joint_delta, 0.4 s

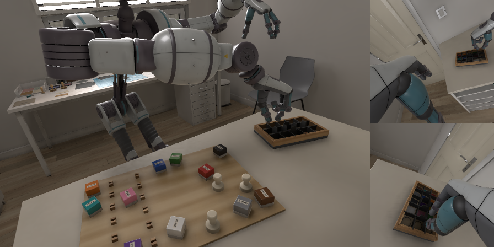R joints 120 26 -100 91 76 -42 23, 812 96 93, 4 5 -100, 66 75 6, 1, tips 22 43 153, 24 75 155, 9 54 89. L joints 85 89 -30 127 82 -82 39, 564 424 323, 0 0 -100, -100 0 0, 119, tips 22 14 152, 30 -130 154, 6 -130 154. Torso joints 421. Camera 1090 -558 425, -67 59 -44, 70 71 -10

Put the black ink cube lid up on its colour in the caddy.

R497611519558664494227521t500484500i498515500m500500503 L502500502499502498499500 T498
